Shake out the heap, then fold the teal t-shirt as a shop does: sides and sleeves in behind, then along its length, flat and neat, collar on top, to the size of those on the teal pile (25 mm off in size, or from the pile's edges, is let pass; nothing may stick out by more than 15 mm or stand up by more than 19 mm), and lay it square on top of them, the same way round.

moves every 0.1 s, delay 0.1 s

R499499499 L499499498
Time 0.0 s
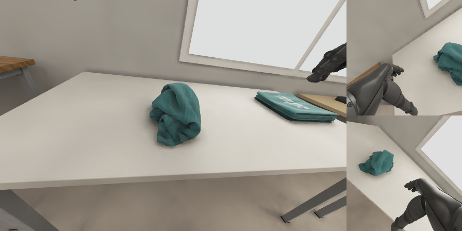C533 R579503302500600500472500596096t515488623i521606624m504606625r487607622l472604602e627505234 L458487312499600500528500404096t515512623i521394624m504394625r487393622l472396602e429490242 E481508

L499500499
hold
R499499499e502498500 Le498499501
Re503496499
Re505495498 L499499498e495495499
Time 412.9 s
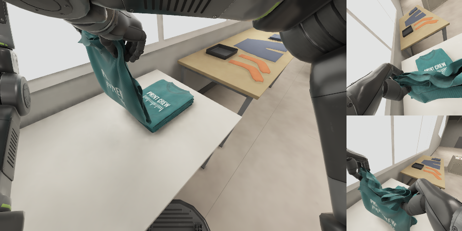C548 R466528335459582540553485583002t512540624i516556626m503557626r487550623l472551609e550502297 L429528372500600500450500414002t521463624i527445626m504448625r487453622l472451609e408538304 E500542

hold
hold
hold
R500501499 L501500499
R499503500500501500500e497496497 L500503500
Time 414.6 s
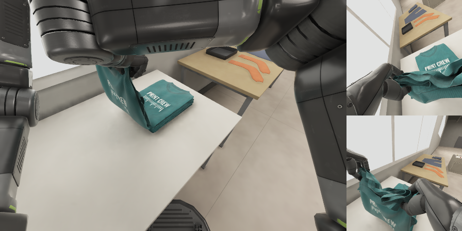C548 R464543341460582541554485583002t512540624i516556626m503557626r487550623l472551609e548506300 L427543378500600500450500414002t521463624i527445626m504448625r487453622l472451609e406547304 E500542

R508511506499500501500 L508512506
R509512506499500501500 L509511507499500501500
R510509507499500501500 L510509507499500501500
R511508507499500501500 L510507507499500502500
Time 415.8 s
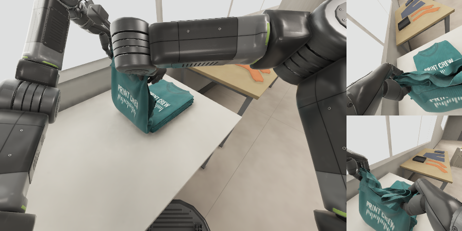C548 R475554351455582536554493584002t512540624i516556626m503557626r487550623l472551609e561516306 L438554388495600495450493414002t521463624i527446626m504448625r487453622l472451609e416548308 E500542

R511509508498500502500 L511508507498500502500
R510509508498500502500e510507502 L511508507498500502500t499465483
R510508508499500502500t507533483e509505501 L510508508499500502500
R509509507498500502500 L510509507499500502500
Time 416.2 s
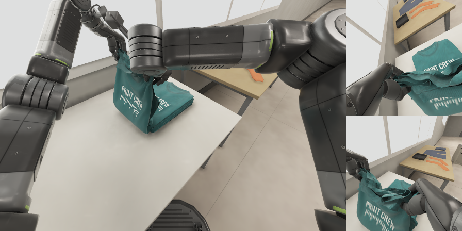C548 R478558355453581534554496584002t512540624i516557626m503557626r487550623l472551609e565519307 L442558392492599492450489414002t521463624i527445626m504448625r487453622l472451609e421546310 E500542

R509508507 L508508506499500502500
R508508506498500502500 L508507505498501502500m501510495
R507505504 L506505504
R505503502 L505503502499500501500
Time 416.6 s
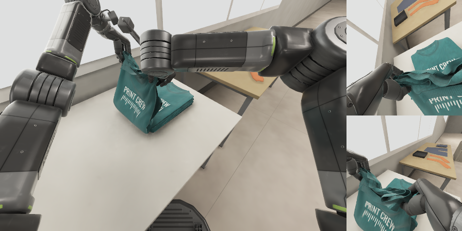C548 R481562358451581532554500584002t512540624i516557626m503557626r487550623l472551609e568521307 L445562395490599489450485415001t521463625i527445626m504448625r487453622l472451609e426544311 E500542

R503501500 L503501500
R501500499
hold
hold
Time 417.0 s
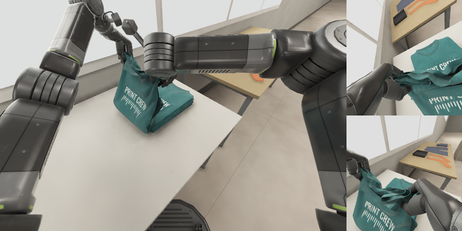C548 R482563358451581532554500584002t512540624i516557626m503557626r487550623l472551609e570523308 L445562395489599489450485414001t521463625i527445626m504448625r487453622l472451609e428543312 E500542

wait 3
L500498498
hold
hold
L501499498
hold
hold
R500499498 L500498498
R499499497 L499498496 B502499499
R497498496 L497498495 B503498499
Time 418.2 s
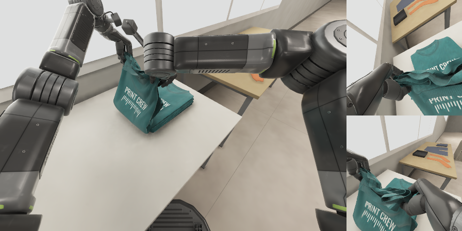C548 R482562358451581532554500584002t512540624i516557626m503557626r487550623l472551609e569523308 L445562395489599489450485414001t521463625i527445626m504448625r487453622l472451609e428543312 E500542

R496499496 L496499495 B504497499
R495499495 L494499493 B504496498
R494498492 L493499491 B505495498
R493498491 L492499490500499500500 B506494498
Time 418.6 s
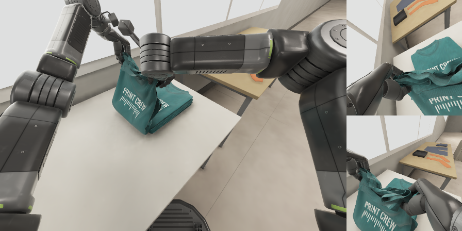C548 R480563357451581532554500584002t512540624i516557626m503557626r487550623l472551609e568522308 L443562394489599489450485414001t521463625i527445626m504448625r487453622l472451609e425545311 E500542

R492499490500499500500 L490498490 B508493497
R491499490 L490499489 B508493497
R490499490 L489499488 B509492497
R487498487500499501500e487497500 L487498486500499500500 B510491496
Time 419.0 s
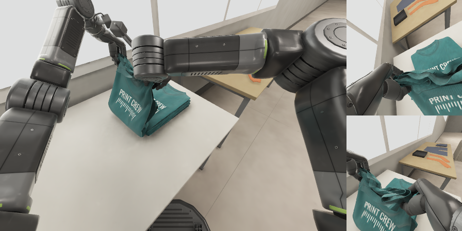C548 R477563354451581532554500584002t512540624i516557626m503557626r487550623l472551609e565522308 L439563390489599489451485414001t521463625i527445626m504448625r487453622l472451609e419549310 E500542

R487498487e487495499 L486498485 B510491496
R487499487500499500500 L486498485 B510491496
R486500485 L485499484499499500500 B511490496
R486498485500499500500 L484498484 B512490495
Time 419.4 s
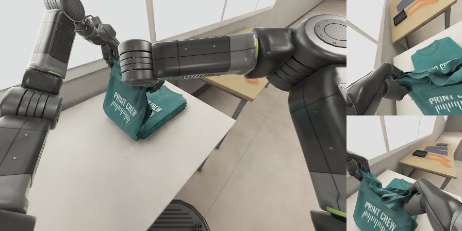C548 R471563349450581531553500585002t512540624i516557626m503557626r487550623l472551609e560521308 L433563385489599489452485413001t521463625i527445626m504448625r487453622l472451609e413553307 E500542

R486499485 L484499484499499500500 B512489495
R485499485499498500500 L484499483500499500500 B513489495
R485498484 L483498482 B513489496
R485498484500499500500 L483498482500499500500 B513489495
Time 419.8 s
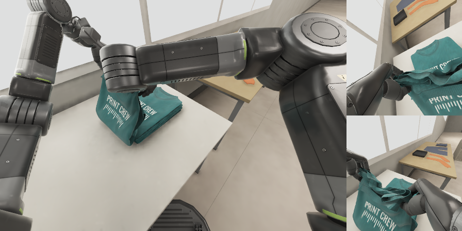C548 R465563343450581530551500586002t512540624i516557626m503557626r487550623l472551609e554520308 L427563379490599489454485413001t521463625i527445626m504448625r487453622l472451609e406557304 E500542

R484499483501499501500 L482498482 B512489495
R484499483 L484498482499499500500 B512489495
R485498484500499500500e483497496 L484498482e483503487 B512489495
R486498484e482497496 L485498483500499500500 B512489496
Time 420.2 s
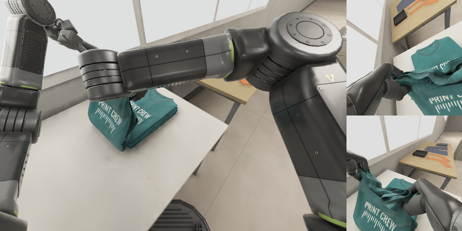C548 R458563337449581530550500587002t512540624i516557626m503557626r487550623l472551609e548520307 L419563372490599489455485412001t521463625i527445626m504448625r487453622l472451609e400560299 E500542

R486499485500499500500e484497496 L484498483500499500500 B512489496
R486499485 L485498484500499500500 B512490496
R487499486500498500500 L486499484 B511490495
R488499486 L486499485499499500500 B510491496
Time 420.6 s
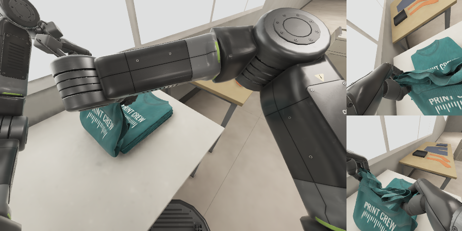C548 R452563332449581529549500587002t512540624i516557626m503557626r487550623l472551609e542519306 L413563366490599489456485411001t521463625i527445626m504448625r487453622l472451609e393561295 E500542

R490499487 L488498485 B510492496
R489498486 L488498486500499500500 B509492497
R490499489 L489499488 B508492497
R492498489500499501500 L491498489 B508493497
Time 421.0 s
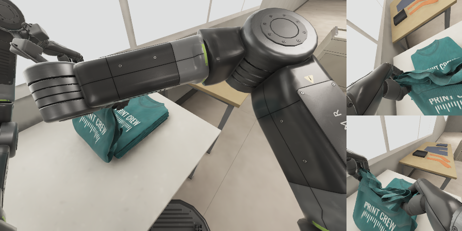C548 R447563327449581528548500588002t512540624i516557626m503557626r487550623l472551609e536519305 L407563361490599488457485411001t521463625i527445626m504448625r487453622l472451609e389563290 E500542

R494498491 L493498490 B507495497
R494499492500499500500 L494498492 B506495498
R494499493 L494498492500499500500 B505496498
R496498494 L495498493 B504497499
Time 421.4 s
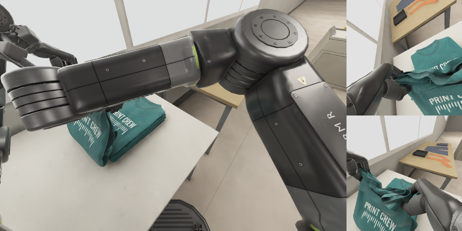C548 R443563323448581527547500588002t512540624i516557626m503557626r487550623l472551609e533519304 L404563357490599488458485411001t521463625i527445626m504448625r487453622l472451609e386563287 E500542

R498499495 L498499495 B502498499
R499499496 L499499496 B501498499
L500498497
hold
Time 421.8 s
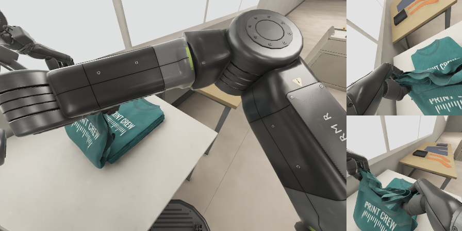C548 R442563322448581527547500588002t512540624i516557626m503557626r487550623l472551609e531519303 L402563355490599488458485410001t521463625i527445626m504448625r487453622l472451609e385564286 E500542

hold
hold
hold
hold
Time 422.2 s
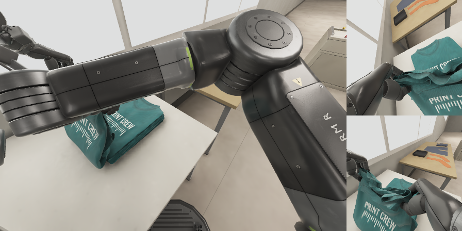C548 R442563322448581527547500588002t512540624i516557626m503557626r487550623l472551609e531519303 L402563355490599488458485410001t521463625i527445626m504448625r487453622l472451609e385564286 E500542

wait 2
R502497500 L503496500
R504495501 L504494501e500494501
R506492503500499501500 L507492504e500490502
R508491505 L508490505500500501500e502488505
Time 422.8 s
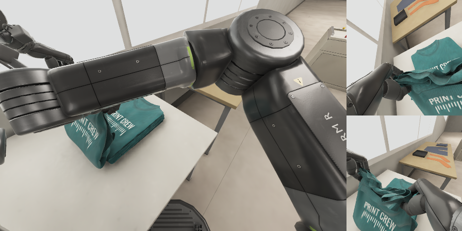C548 R443562322448581527547500588002t512540624i516557626m503557626r487550623l472551609e532519303 L403562356490599488458485410001t521463625i527445626m504448625r487453622l472451609e385563286 E500542

R509491507499500501500 L509491507499500501500e504488507
R510492508 L510492508e506489509
R510495508499501501500 L511494509499500501500e506490508
R511498509499500501500 L511497509e506491508
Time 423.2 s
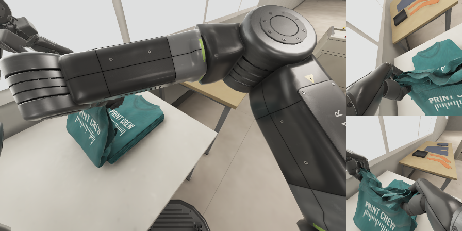C548 R445559325447581526546501589002t512540624i516557626m503557626r487550623l472551609e536518304 L405559359489599487459484410001t521463625i527445626m504448625r487453622l472451609e386558288 E500542

R511501510498500501500 L511500510499500501500
R511502511498500501500 L511502511499500501500
R510505510498500502500 L511505511498501502500
R511506510498500502500 L510506510498500502500
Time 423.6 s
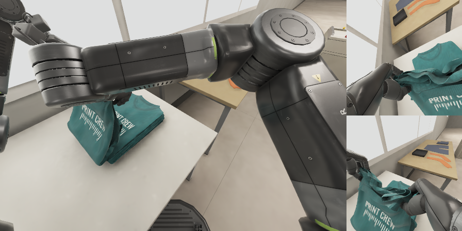C548 R449560329446581525547504588002t512540624i516557626m503557626r487550623l472551609e541519306 L409560363488598485459482411001t521463625i527445626m504448625r487453622l472451609e389556292 E500542

R510507510498500502500 L510506509498500502500
R510506509498500502500 L510506509498500502500
R509507508 L510507509
R509508508498500501500 L509508508499500502500
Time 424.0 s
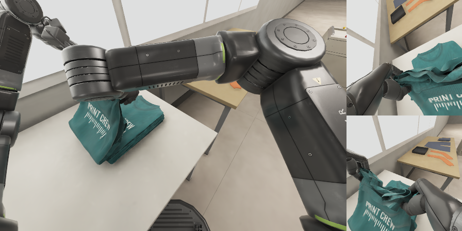C548 R453563334444580522546508588002t512540624i516557626m503557626r487550623l472551609e546522308 L413563367485597482459478411001t521463625i527445626m504448625r487453622l472451609e393555295 E500542

R509509508498500502500 L509509508498500502500
R509510508 L508509508
R509510508499500502500 L509510507498500501500
R508510507498500501500e506505502 L508510506
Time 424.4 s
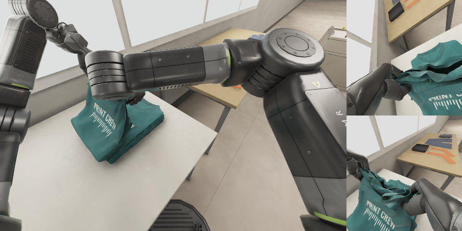C548 R455566337443579521546510588002t512540624i516557626m503557626r487550623l472551609e550526310 L415566370483597480460475412001t521463625i527445626m504448625r487453622l472451609e397556298 E500542

R507510506498500501500 L507510506499500502500
R506509504499500501500 L506509505499500502500
R505508503 L504507503
R503504502499500501500 L503504502
